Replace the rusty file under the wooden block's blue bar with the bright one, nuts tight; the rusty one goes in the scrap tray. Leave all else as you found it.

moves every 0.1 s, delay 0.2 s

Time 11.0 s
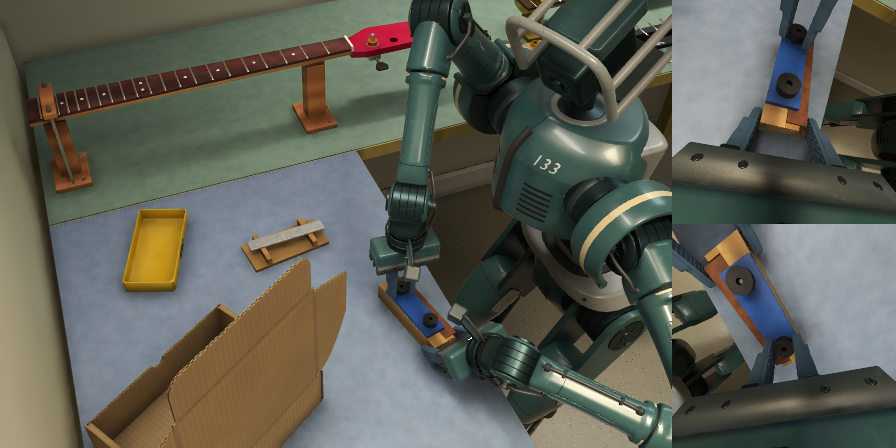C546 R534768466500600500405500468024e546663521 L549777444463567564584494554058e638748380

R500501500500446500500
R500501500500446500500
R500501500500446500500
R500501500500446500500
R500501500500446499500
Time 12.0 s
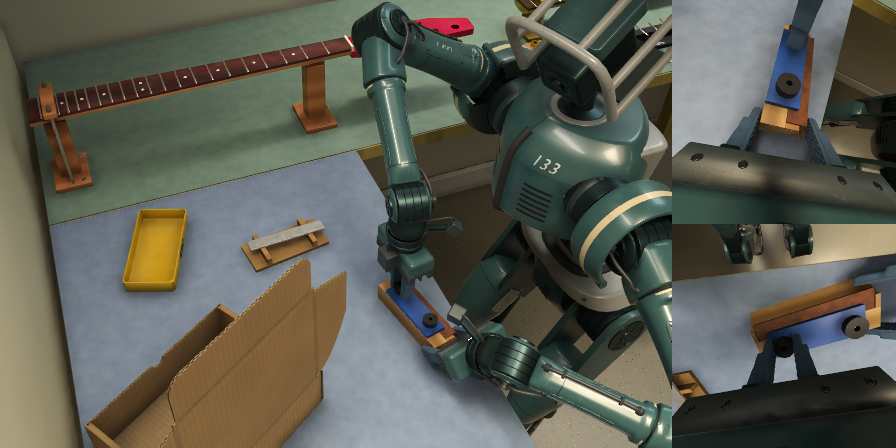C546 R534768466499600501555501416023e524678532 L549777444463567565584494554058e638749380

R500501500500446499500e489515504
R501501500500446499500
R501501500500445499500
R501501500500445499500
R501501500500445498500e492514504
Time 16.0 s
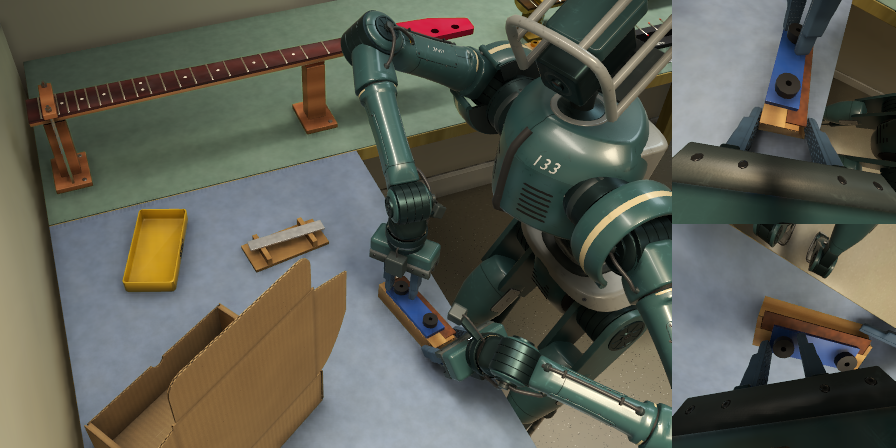C546 R534768466500600500588500452035e521681533 L549777444463567565584494554058e638749380

R500500500500554500500e516483493
R500500499500554500500
R500499499500554500500
R500499500500554500500
R499500500500553500500
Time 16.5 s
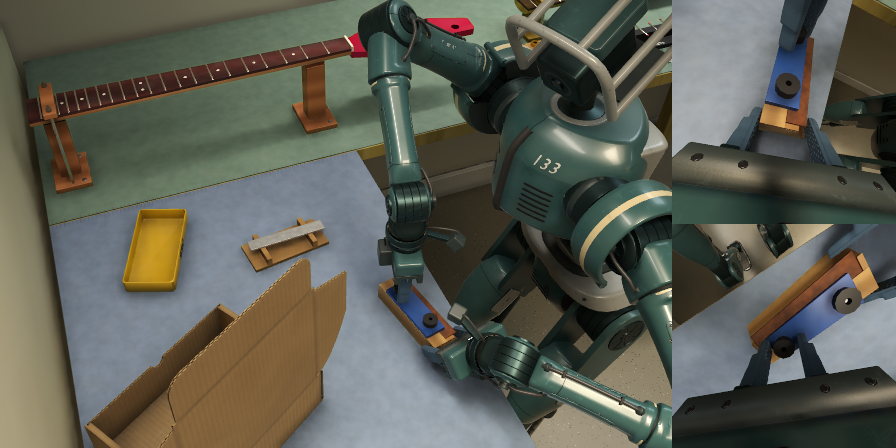C546 R534768466500600500498500400035e528673530 L549777444463567565584494554058e638748380

R499500500500543500500
R500500499500530500486
R500500500500506500500
R500500500500483500500
R500500500500462500500
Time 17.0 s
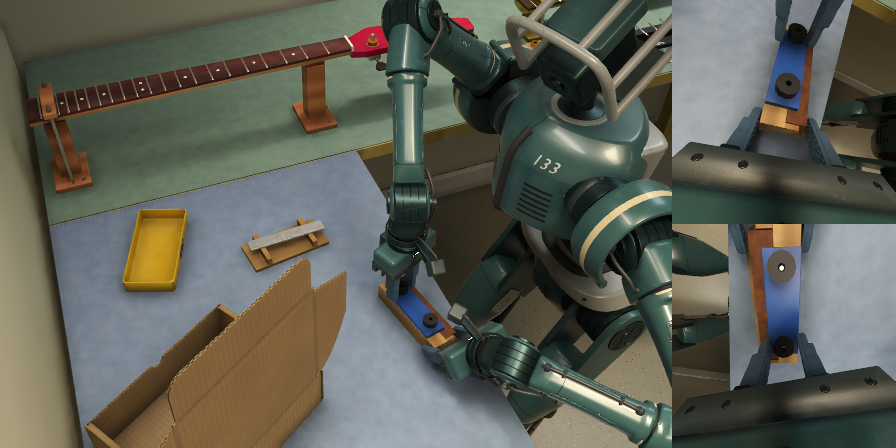C546 R534768466500600500426500433035e537667526 L549777444463567565584494554058e638748380

R500500500500450500500
R500500500500445500500
R500500500500444500500
R500501500500444499500
R500501500500444499500
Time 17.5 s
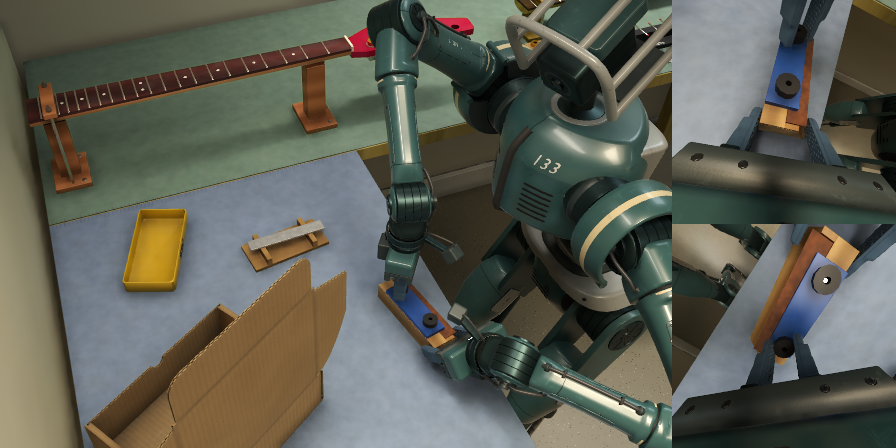C546 R534768466499600500482500402025e530672529 L549777444463567565584494554058e639748380

R500501500500444500500e486515507
R500501500499444500500
R500501499499444499500
R500501499500444499500
R500501499500443499500e490515504
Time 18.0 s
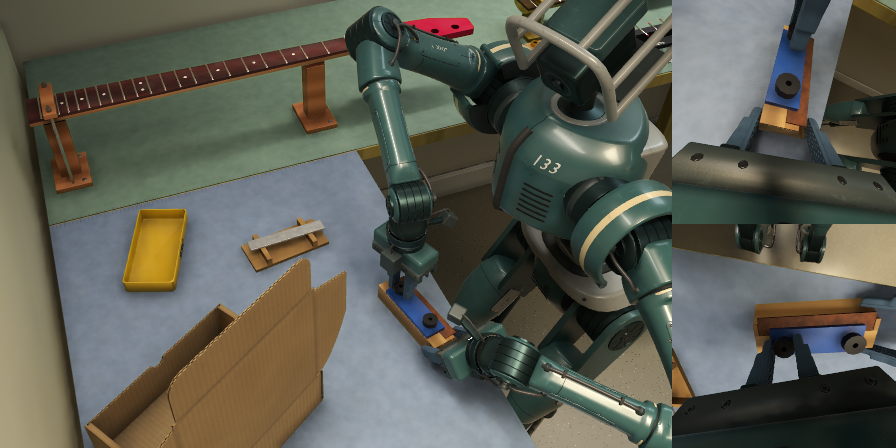C546 R534768466499600500567501426025e521680533 L549777444463567565584494554058e638749380

R501501499500444500500
R501501499500444500500
R501501499500444499500 L500502500499501501506
R501501500500443499500
R502501500500443499500e494512503
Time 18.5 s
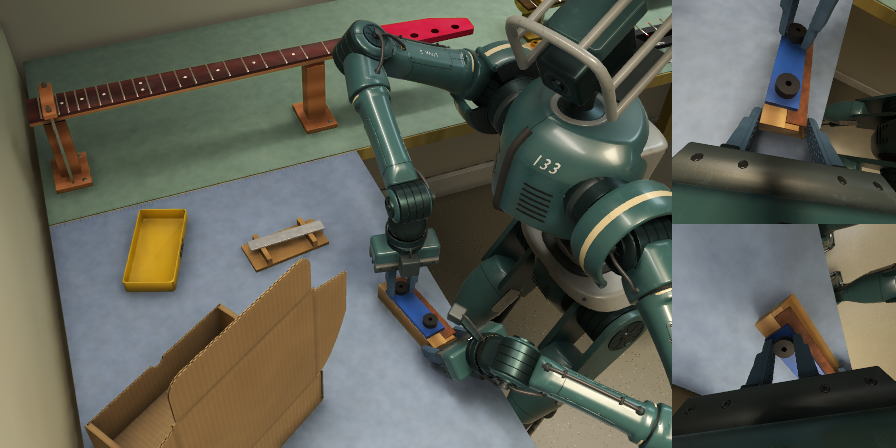C546 R534768466499600500598501518025e516688535 L549777444463567564584494554058e638748380

R502501500500444499500
R502501500500444499500
R501501500500443499500
R501501500500443499500e496510501
R501501500501444499500
